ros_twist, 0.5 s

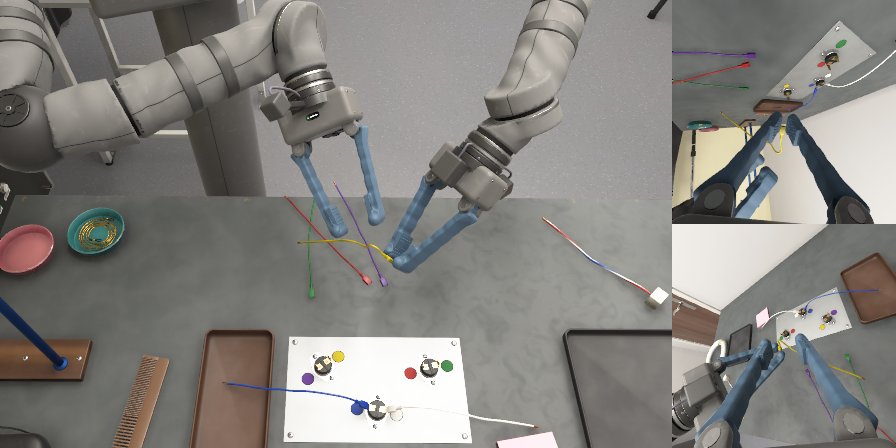R 544 119 186, 82 9 -56, -23 -85 -48, 36. L 584 171 128, 32 -72 -61, 94 16 30, 7. Camera 950 -39 805, -54 17 -82, 30 95 0

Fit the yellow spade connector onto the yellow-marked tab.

right_twist: {linear: {x: 0.018, y: 0.010, z: -0.012}, angular: {x: 0.00, y: 0.00, z: 0.00}}
right_gripper: {position: 0.036}
left_twist: {linear: {x: -0.001, y: -0.003, z: 0.007}, angular: {x: -0.09, y: 0.02, z: 0.09}}
left_gripper: {position: 0.003}
